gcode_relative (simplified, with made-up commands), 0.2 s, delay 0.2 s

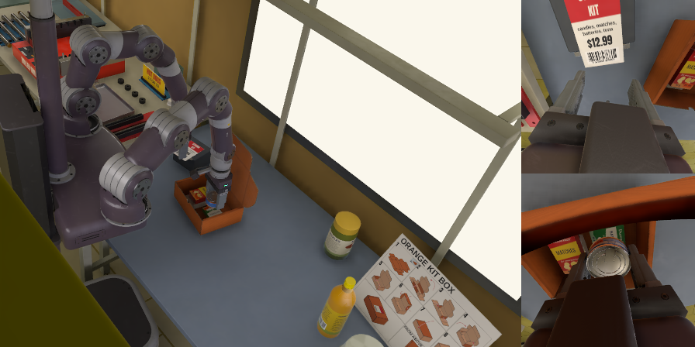R 440 -38 82, 0 0 -100, 2 -100 0, 60. L 412 213 118, 0 0 -100, 2 -100 0, 70. Base. Camera -300 -1107 1358, 49 58 -65, 84 -52 17

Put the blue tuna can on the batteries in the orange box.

T1 G91 G1 X-0.1 Y0.1 Z-12.4 A0.3 B0.1 C0.0 S76.4
